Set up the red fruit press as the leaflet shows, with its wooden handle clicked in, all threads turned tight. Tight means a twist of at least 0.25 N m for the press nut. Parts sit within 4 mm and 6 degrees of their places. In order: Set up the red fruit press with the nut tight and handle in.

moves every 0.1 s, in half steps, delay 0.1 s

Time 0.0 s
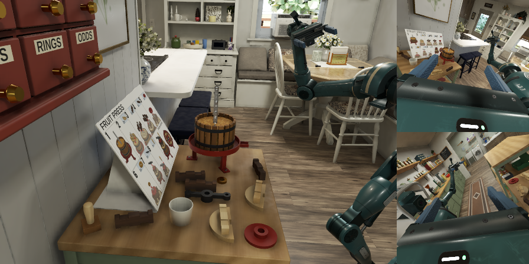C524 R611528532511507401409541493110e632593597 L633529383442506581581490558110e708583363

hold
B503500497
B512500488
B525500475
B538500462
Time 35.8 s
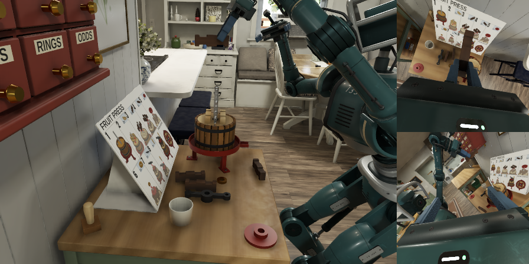C524 R573528564462507408417541537110e623593611 L516525481450586498496500600019e574518426

L547542595500508500500
L539560586500508500500
L529576574500506500500
L514594559503506499500
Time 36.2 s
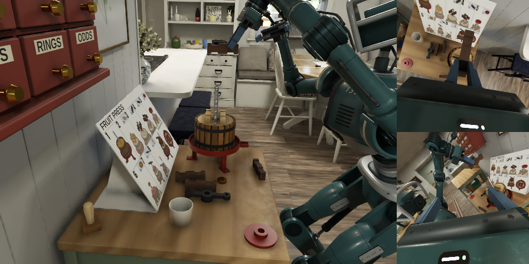C524 R573528565462507408417541537110e623593611 L525535501450587500501500600019e575519435

L504604545503506499500
L496610529500506500500
L490610519500506500500
L485608515500506500500
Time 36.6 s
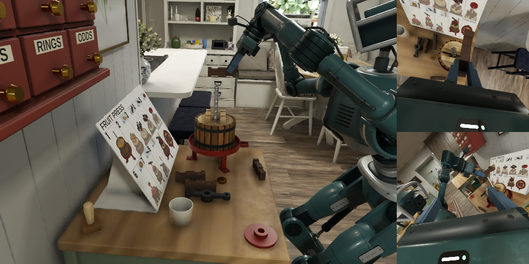C524 R573528564462507408417541537110e623593611 L526558509450587502505500600019e569526437

L485604510
L487582507500504500500
L491558504
L496530503
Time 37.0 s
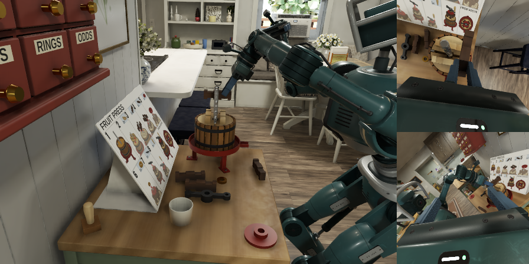C524 R573528564462507408417541537110e623593611 L523577511450587504509500600019e563535436

L499510502
hold
hold
L498510490
L498518483503502499500
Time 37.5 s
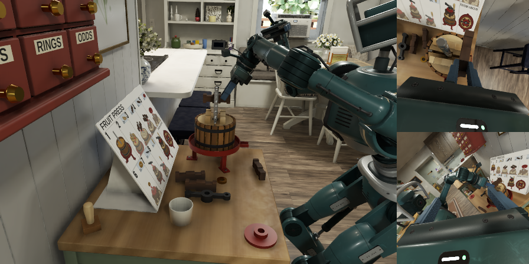C524 R573528564462507408417541537110e623593611 L522580512450587504509500600019e562537436

L497522480
L498520483
L498520490
L500522496
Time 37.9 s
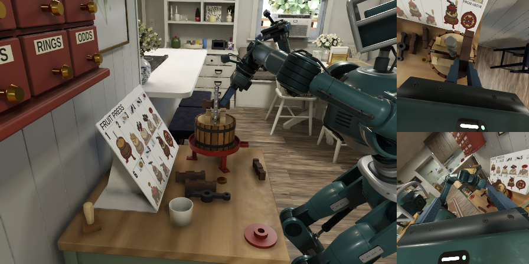C524 R573528564462507408417541537110e623593611 L522584508450587506509499600019e561539431

L500526500
L499524502
L499514502
hold
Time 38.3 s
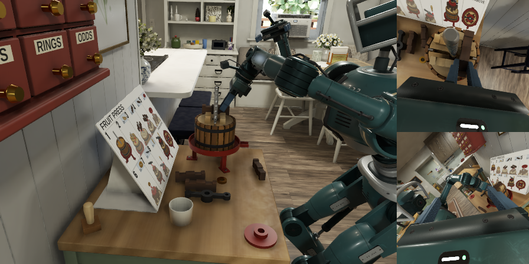C524 R573528564462507408417541537110e623593611 L522589508450587506509499600019e560541430

hold
L500502500500500500515
hold
hold
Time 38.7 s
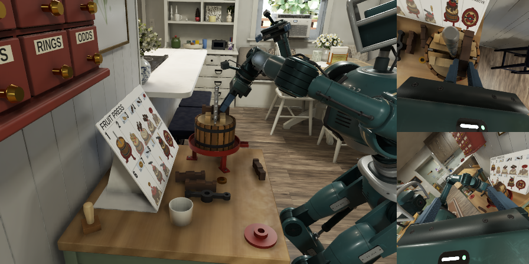C524 R573528564462507408417541537110e623593611 L522590508450586506509499600026e560541430

hold
hold
hold
L514476498500500500506
L528458490499500497500
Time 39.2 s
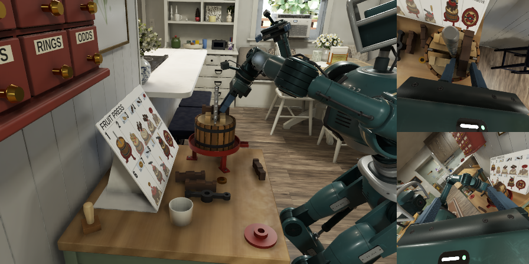C524 R573528564462507408417541537110e623593611 L522589508450587505509499600035e560541430

L540466462498498495500
L543494430498496490500
L539520408500496487500
L536540401501496485500
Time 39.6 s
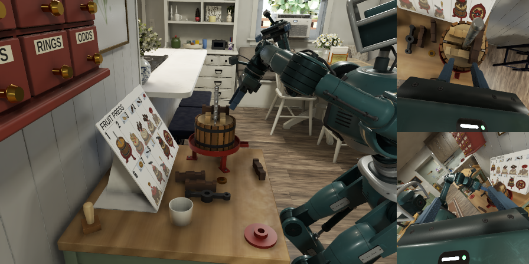C524 R573528565462507408417541537110e623593611 L530584498454589504508499600040e561538423

L532550400499494484500e507520404
L532550400499494484500
L529552398499494484500
L521558400499494481500
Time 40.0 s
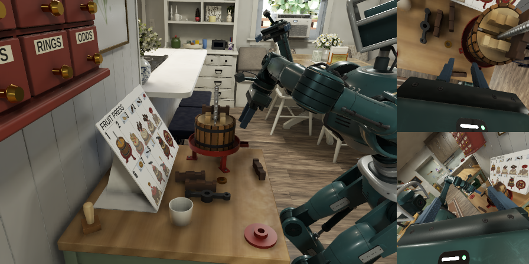C524 R573528565462507408417541537110e623593611 L537594477464593504504498600040e563542403

L503564409498494478500
L482568423499494477500
L452570450500492475500
L428566478499492477500
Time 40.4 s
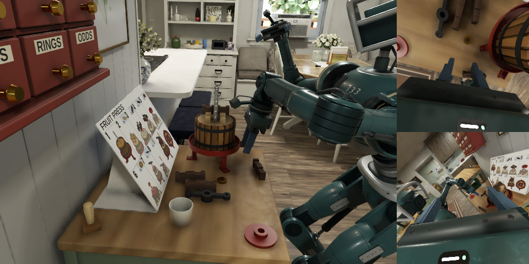C524 R573528564462507408417541537110e623593611 L536608459478598502499498600040e567552386

L414556505498494478500
L407546523498494483500
L405540534498494486500
L412534538499496488500
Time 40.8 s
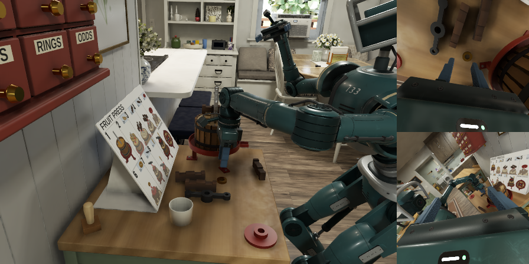C524 R573528564462508408417541537110e623593611 L518619460494600500494499600040e561560394

L429526533500498491500
L450516526501498494500
L474508516
hold
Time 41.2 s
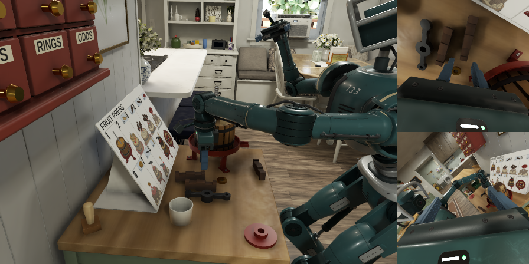C524 R573528564462508408417541537110e623593611 L505625465501600500492500600040e555565410

hold
hold
L497520501499498502500
L496542498
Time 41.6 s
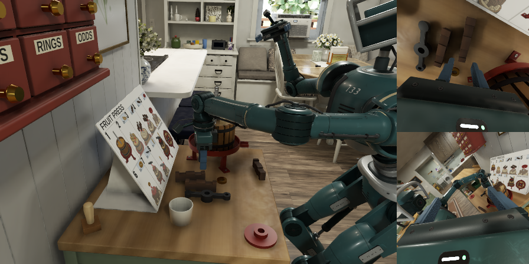C524 R573528564462507408417541537110e623593611 L504625466500600500492500600040e555565411

L498552499499496502500
L498546499
L500528500
hold
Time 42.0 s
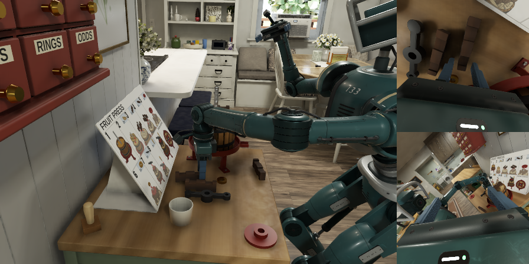C524 R573528564462507408417541537110e623593611 L504635466500600500489500599040e555570411

L500500500
hold
L500500500500500500460
hold
hold
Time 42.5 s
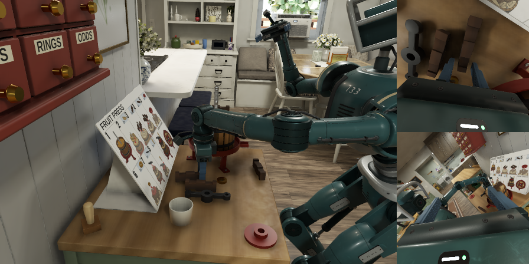C524 R573528564462507408417541537110e623593611 L504635466499600500489500599035e555570411

hold
hold
hold
L500496500
L500476500
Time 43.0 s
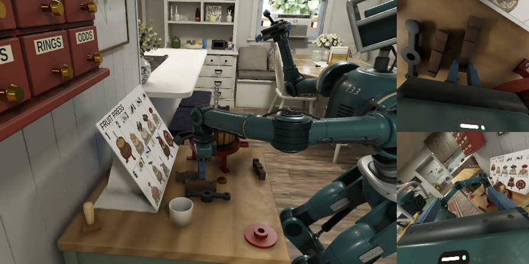C524 R573528564462507408417541537110e623593611 L504635466499600500489500599019e555570411

L504450497e501470494
L515424492500502500500e505456482
L527412487500504500500e512448468
L534406482500506500500
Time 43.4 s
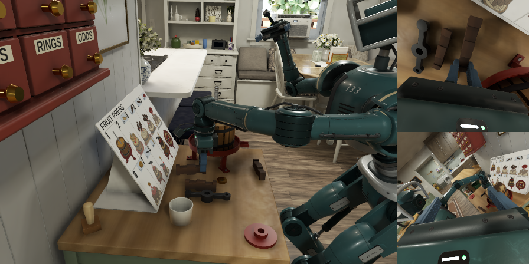C524 R573528564462507408417541537110e623593611 L505626465499600500490500599019e555565409

L537400481501508498500
L541400483501508498500
L541400490499508497500
L542404506498508499500
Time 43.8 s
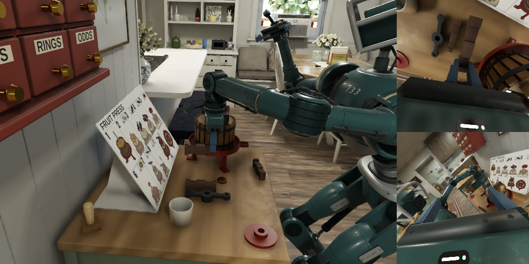C524 R573528564462507408417541537110e623593611 L513605461499600501495499600019e559554402

L541408529498508499500
L538424556500510500500
L531442579501510498500
L522466591501510498500
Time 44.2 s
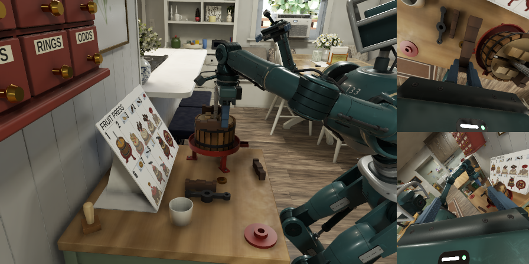C524 R573528564462507408417541537110e623593611 L522586467499600500502500600019e561545404

L515482592500508500500
L509492577500506500500
L506496557
L502500530
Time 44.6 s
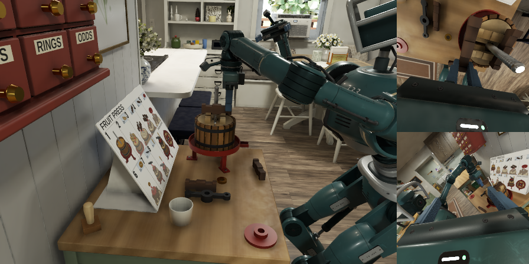C524 R573528565462507408417541537110e623593611 L525581485500600500508500600019e559542421

hold
hold
hold
hold
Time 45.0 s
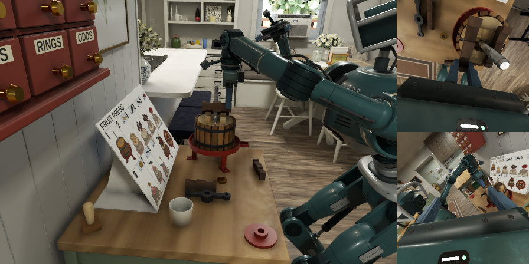C524 R573528564462508408417541537110e623593611 L525581489500600500508500600019e559542424

hold
L499510511499502502500
L498518521
L498520526
L498518521
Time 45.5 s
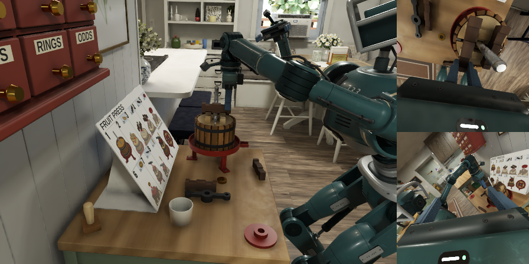C524 R573528564462507408417541537110e623593611 L525584492500600500509500600019e559543426

L500520513
L500522504502502501500
L500524500
L500522500500500500500
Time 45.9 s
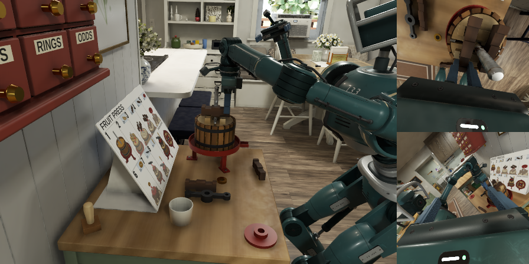C524 R573528564462507408417541537110e623593611 L525588494499600500509500600019e558545428

L500514500
hold
hold
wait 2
L500502500500500500515
